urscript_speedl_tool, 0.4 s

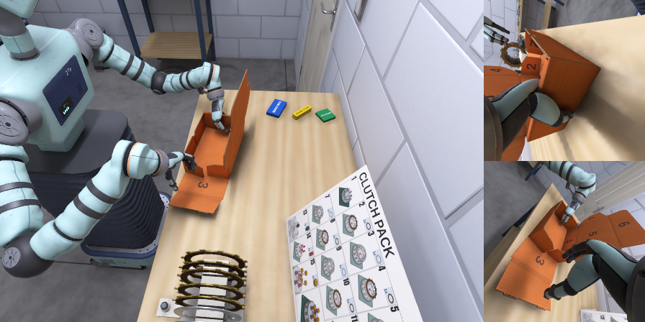R -175 618 455, 21 97 -8, 45 -3 89, 63, tips 12 1 105, 17 77 106, 4 76 105. L -69 726 773, 46 89 4, 16 -13 98, 4, tips 10 -32 103, 18 -49 104, 3 -50 104. Base. Camera 745, -1 77 64, 100 1 0

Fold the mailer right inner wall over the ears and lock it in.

speedl(in_tool([-0.029, -0.198, 0.055, 0.10, 0.48, 0.39]), a=5) # right
rq_move(10) # right
set_thumb([0.000, 0.000, 0.000]) # right
set_index([0.000, 0.004, 0.000]) # right
set_middle([0.000, 0.005, 0.000]) # right
speedl(in_tool([0.000, 0.000, 0.000, 0.00, 0.00, 0.00]), a=5) # left
rq_move(255) # left
set_thumb([0.000, 0.000, 0.000]) # left
set_index([0.000, 0.000, 0.000]) # left
set_middle([0.000, 0.000, 0.000]) # left
set_base([0.000, 0.000, 0.000])
